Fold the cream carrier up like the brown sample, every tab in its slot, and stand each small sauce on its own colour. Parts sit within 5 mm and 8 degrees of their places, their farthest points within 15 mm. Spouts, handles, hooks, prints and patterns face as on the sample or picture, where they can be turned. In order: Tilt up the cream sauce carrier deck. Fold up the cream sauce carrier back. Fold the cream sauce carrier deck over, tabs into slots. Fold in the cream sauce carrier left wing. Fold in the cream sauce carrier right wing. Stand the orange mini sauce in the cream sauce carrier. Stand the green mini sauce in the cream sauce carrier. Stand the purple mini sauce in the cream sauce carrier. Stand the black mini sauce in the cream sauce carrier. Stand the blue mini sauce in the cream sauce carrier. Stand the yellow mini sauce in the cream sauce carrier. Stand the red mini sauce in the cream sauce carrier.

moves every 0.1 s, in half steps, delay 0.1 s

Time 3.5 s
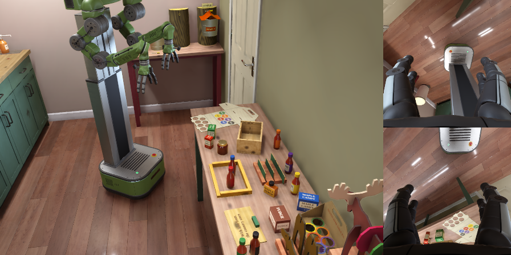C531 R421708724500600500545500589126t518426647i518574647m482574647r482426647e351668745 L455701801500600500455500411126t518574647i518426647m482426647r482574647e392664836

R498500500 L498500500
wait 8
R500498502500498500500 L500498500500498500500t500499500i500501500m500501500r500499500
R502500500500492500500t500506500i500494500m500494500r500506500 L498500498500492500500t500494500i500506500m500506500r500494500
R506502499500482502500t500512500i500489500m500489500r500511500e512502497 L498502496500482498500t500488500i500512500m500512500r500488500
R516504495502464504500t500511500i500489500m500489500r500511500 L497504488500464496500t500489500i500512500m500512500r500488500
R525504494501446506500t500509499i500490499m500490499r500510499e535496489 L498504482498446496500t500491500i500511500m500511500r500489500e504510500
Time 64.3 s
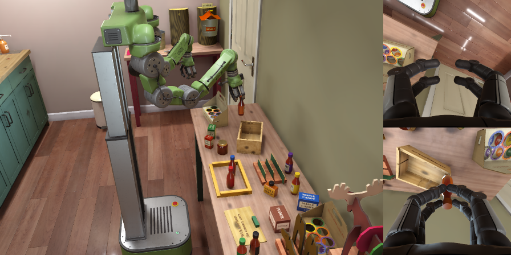C531 R554701658522597506472501596000t519492645i518508644m482517646r482483646e485673611 L486710760500600500448500586026t519521631i518479630m482478630r482522631e447667696

R400486586t500506497i500491495m500485494r500515494
R410486592m500485494
R421486601i500494497
R440486609t500498502i500503502m500495499r500505499
R462490613t500497502i500504502m500496499r500504499
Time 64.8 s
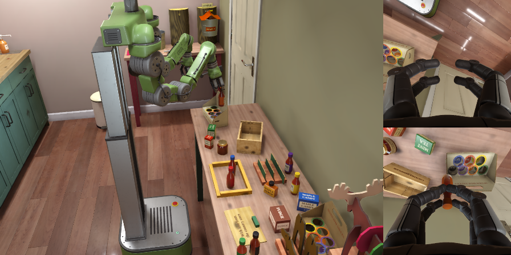C531 R529697684522597505472501596000t519493644i518505643m482516646r482484646e476671623 L486710759500600500448500586026t519521631i518479630m482478630r482522631e447667696

R485502601
R503522583504500500500t500502499i500497499m500490497r500510497
R507556555t500506497i500491496m500485494r500515494
R505582533t500506497
R503584514
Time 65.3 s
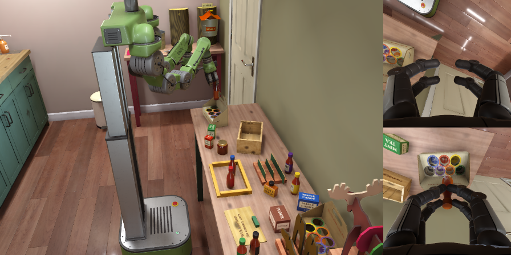C531 R525703709521598505473501596000t519493644i518506644m482516647r482484646e477664640 L486710760500600500448500586026t519521631i518479630m482478630r482522631e447667696

R502568502t500498501i500503501m500495498r500505498
R500544498t500497502i500504502m500496499r500504499
R500526496t500497501
R500512496t500500499i500500499m500493498r500507498
R500506496t500505497i500493497m500487495r500512495
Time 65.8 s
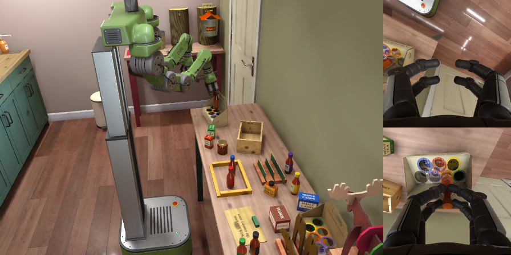C531 R526719711521598506473500596002t519491646i518509645m482517647r482483647e477668639 L486710759500600500448500586026t519521631i518479630m482478630r482522631e447667696

Rt500507497i500491496m500485494r500515494
Rt500505498m500485494
Rt500501500i500498499m500489496r500510496
Rt500497502i500504502m500496499r500504499
hold
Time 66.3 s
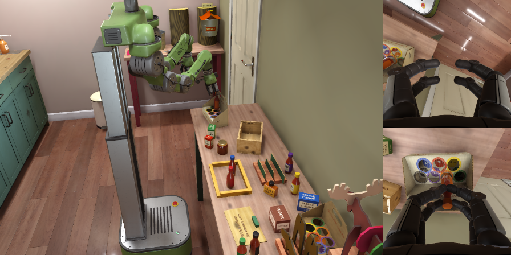C531 R526720711521597507472500596000t519493644i518506643m482516646r482484646e477668639 L486710760500600500448500586026t519521631i518479630m482478630r482522631e447667696

Rt500498501
Rt500503498i500496498m500490496r500510496
Rt500507497i500491496m500485494r500515494
Rt500506497
Rt500503498i500495497m500486494r500513495
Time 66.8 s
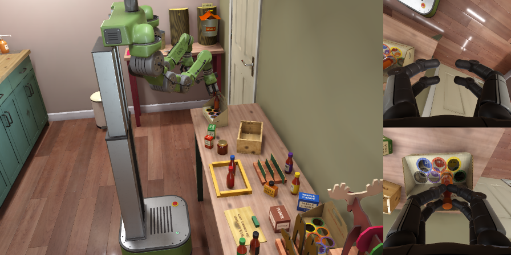C531 R526720711521597507472500596000t519493644i518506644m482516646r482484646e477668639 L486710760500600500448500586026t519521631i518479630m482478630r482522631e447667696

Rt500497501i500504501m500496498r500504499
hold
hold
Rt500503499i500496499m500489496r500510496
Rt500506497i500491496m500485494r500515494
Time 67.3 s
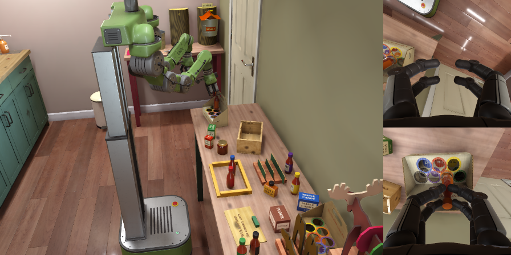C531 R526720711521597507472500596002t519491645i518509644m482517646r482483646e477668639 L486710760500600500448500586026t519521631i518479630m482478630r482522631e447667696

hold
R496500496
R497504494t500497502i500504502m500496499r500504499
R496512496
R496524498r500504499
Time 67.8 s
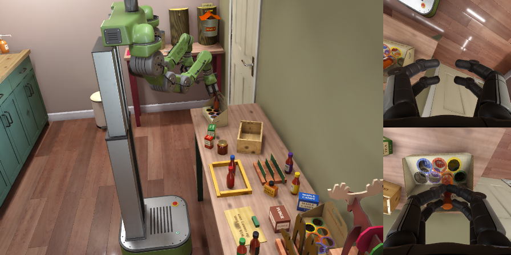C531 R526720711521597507472500596000t519493644i518506643m482516646r482484646e477669639 L486710760500600500448500586026t519521631i518479630m482478630r482522631e447667696

R496538498t500503498i500496498m500489496r500510496
R498546498t500506497i500491496m500485494r500515494
R500546496
R500538498
R498524498t500497502i500504502m500496499r500504499
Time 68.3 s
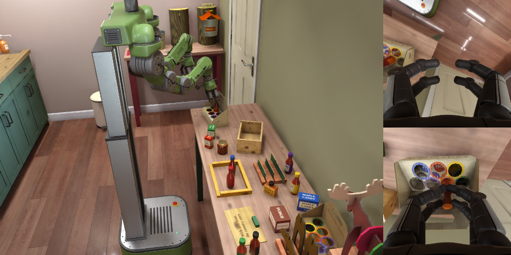C531 R526732711521598506473500596000t519493644i518506643m482516646r482484646e476671638 L486710760500600500448500586026t519521631i518479630m482478630r482522631e447667696

R498510498t500497501
Rr500504499
Rt500503498i500496498m500490496r500510496
Rt500507497i500491496m500485494r500515494
Ri500491496
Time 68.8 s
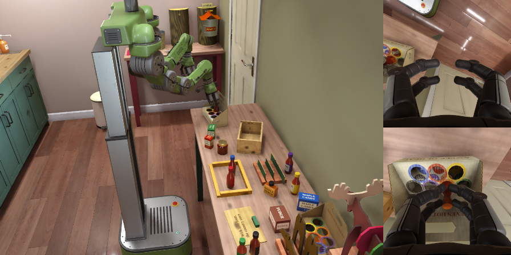C531 R526735711521597507472500596001t519491645i518508645m482517646r482483646e476671638 L486710760500600500448500586026t519521631i518479630m482478630r482522631e447667696

Rt500503499i500495498m500486495r500513495
Rt500497502i500504502m500496499r500503499
hold
Ri500503501r500504499
Rt500502499i500497498m500490497r500510497
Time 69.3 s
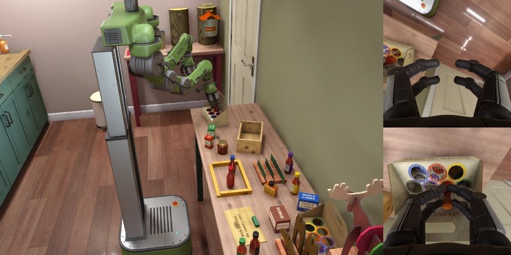C531 R526735711521597507472500596001t519491645i518508645m482516646r482483646e476671638 L486710760500600500448500586026t519521631i518479630m482478630r482522631e447667696

Rt500506496i500491495m500485494r500515494
Rt500505498i500493497m500487495r500513495
R498500496t500497500i500502500m500494497r500507497
Rt500489502i500512503m500502500r500498500
R496498498t500486502i500515503m500506500r500495500
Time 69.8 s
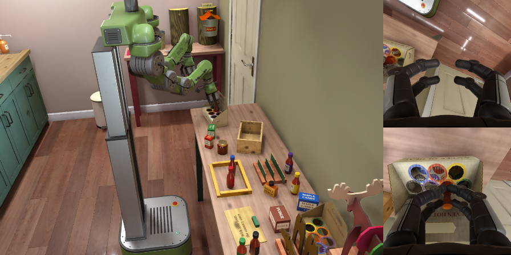C531 R526735711521597507472500596000t519491644i518507643m482516646r482483646e476671638 L486710760500600500448500586026t519521631i518479630m482478630r482522631e447667696

R496496498r500495501
R498492498m500504501
R498482498m500502500
R498466498
R501460488
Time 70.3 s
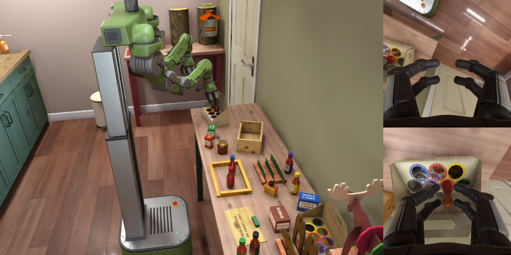C531 R526731711521597507472499596026t519479646i518521646m482522646r482478647e476671638 L486710760500600500448500586026t519521631i518479630m482478630r482522631e447667696

R505466470500502500500
R509476443498506500500m500499500
R516486409498508500500
R522494384500510502500
R525498372500510502500
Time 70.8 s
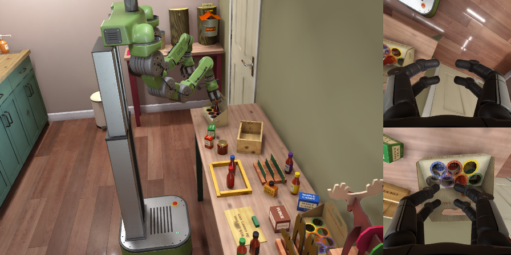C531 R529725696522597506477500597026t519479646i518521646m482521646r482478647e475677630 L486710760500600500448500586026t519521631i518479630m482478630r482522631e447667696

R528500368498512500500
R528500368498512500500
R526500368498512502500
R526502368498512502500
R528502366498512502500
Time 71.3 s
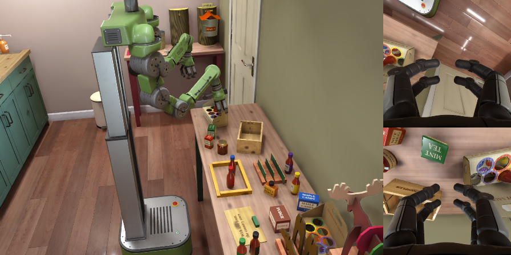C531 R536725661521598504487499599026t519479646i518521646m482521646r482478647e472688608 L486710759500600500448500586026t519521631i518479630m482478630r482522631e447667696

R528502366498510500500
R528500366498510500500
R526500366496512500500
R526502366496512500500e484498458 Le500502500
R528502368498512500500
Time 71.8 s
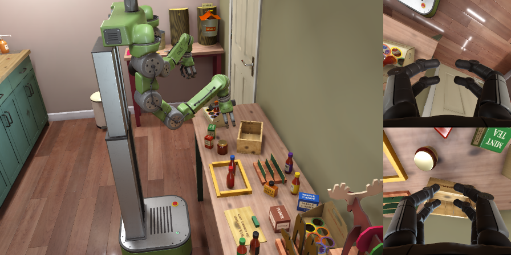C531 R543725626521598502497499600026t519479646i518521646m482521646r482478647e467692592 L486710759500600500448500586026t519521631i518479630m482478630r482522631e447667696

R528502368498512500500
R526502368498512500500
R528500366498512500500
R528500366498512500500
R528500366498510500500
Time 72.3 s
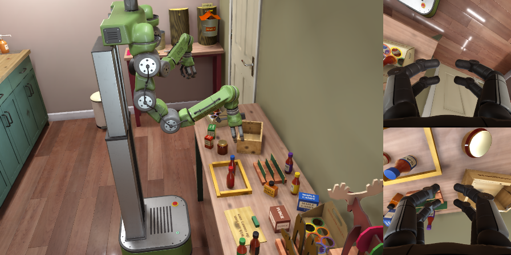C531 R550726591521598500507499600026t519479646i518521646m482521646r482478647e465691584 L486710759500600500448500586026t519521631i518479630m482478630r482522631e447668696

R528500366498510500500
R524502366498512500500
R520500365498512500500
R514500365496512500500
R504500366498512500500
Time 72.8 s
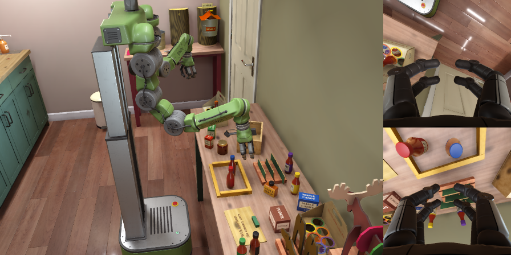C531 R557726551520598497518499598026t519479646i518521646m482521646r482478647e474689573 L486710759500600500448500586026t519521631i518479630m482478630r482522631e447668696

R494500365498512500500
R486498364498512498500
R476500367498512498500
R467500369498512500500
R461498372498512500500
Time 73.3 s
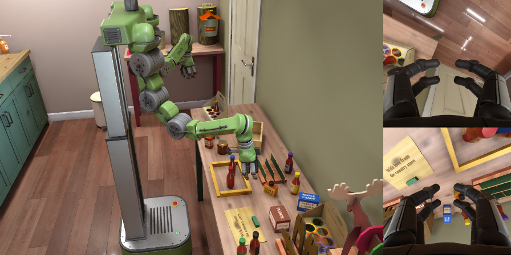C531 R553726519521598495528499596026t519479646i518521646m482521646r482478647e478686563 L486710759500600500448500586026t519521631i518479630m482478630r482522631e447668696

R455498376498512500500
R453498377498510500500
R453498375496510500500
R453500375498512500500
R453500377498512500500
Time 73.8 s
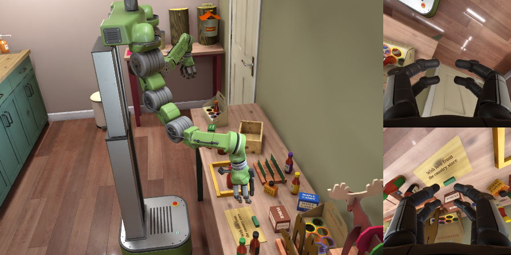C531 R540726481520598492539499592026t519479646i518521646m482521646r482478647e479680543 L486710759500600500448500586026t519521631i518479630m482478630r482522631e447668696

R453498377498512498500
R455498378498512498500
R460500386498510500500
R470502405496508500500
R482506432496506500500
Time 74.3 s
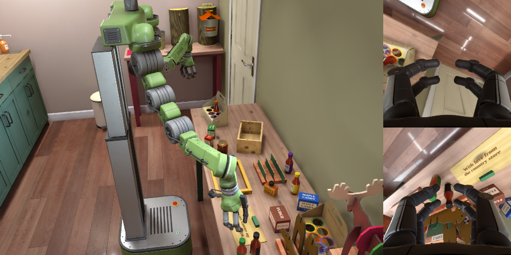C531 R530727452520598491546499589026t519479646i518521646m482521646r482478647e479669527 L486710759500600500448500586026t519521631i518479630m482478630r482522631e447668696

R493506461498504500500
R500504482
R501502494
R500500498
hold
